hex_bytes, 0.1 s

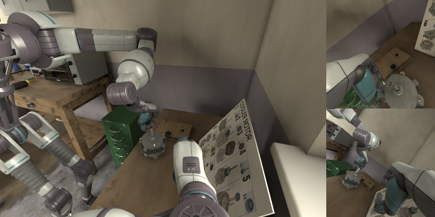R 46 366 295, 7 82 56, 10 -57 82, 19, tips 24 31 133, 25 86 135, 8 54 93. L -86 444 577, -2 100 -2, -49 -3 -87, 0, tips 24 -44 133, 28 -68 136, 8 -56 79. Base. Camera 535, -2 51 86, 100 4 0

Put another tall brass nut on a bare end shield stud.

800800800800800800D6E8008008008008008008008008007FE7F7817800800800FFF800800800800800800800800800800800800
